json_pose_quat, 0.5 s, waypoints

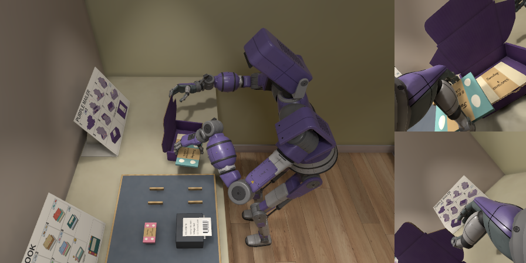R 557 -293 1003, 42 90 -14, 91 -42 6, 44, tips 15 17 124, 21 76 126, 4 77 125, -12 77 122. L 480 30 950, 2 0 -100, -99 14 -2, 96, tips 15 14 121, 21 -103 125, 4 -104 125, -12 -103 122. Base. Camera 447 903 2048, 0 -67 -74, -100 -1 1
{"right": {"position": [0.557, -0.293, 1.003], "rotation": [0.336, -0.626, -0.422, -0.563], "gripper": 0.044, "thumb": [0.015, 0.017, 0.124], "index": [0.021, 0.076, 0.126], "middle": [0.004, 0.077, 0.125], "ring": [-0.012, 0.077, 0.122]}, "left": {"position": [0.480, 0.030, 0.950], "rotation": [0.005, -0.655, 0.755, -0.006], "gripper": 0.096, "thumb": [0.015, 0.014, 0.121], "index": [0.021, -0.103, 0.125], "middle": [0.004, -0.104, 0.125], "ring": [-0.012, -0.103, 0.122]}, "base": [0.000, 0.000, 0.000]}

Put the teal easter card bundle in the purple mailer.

{"right": {"index": [0.021, 0.077, 0.126], "ring": [-0.013, 0.077, 0.122]}, "left": {"position": [0.502, -0.098, 0.933], "rotation": [0.006, -0.656, 0.755, -0.008], "gripper": 0.088, "thumb": [0.012, -0.003, 0.124], "index": [0.021, -0.085, 0.129], "middle": [0.004, -0.102, 0.124], "ring": [-0.012, -0.097, 0.123]}}
